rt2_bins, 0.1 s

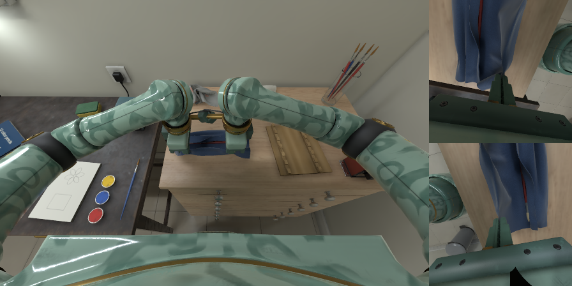R 392 -53 903, 0 0 -100, 100 0 0, 2. L 396 92 897, 1 0 -100, -100 0 -1, 2. Base. Head 0 58. Camera 143 0 1338, 53 0 -85, 0 -100 0

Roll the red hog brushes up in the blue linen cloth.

0 124 128 123 128 128 128 248 124 128 123 128 128 128 249 128 128 128 128 128
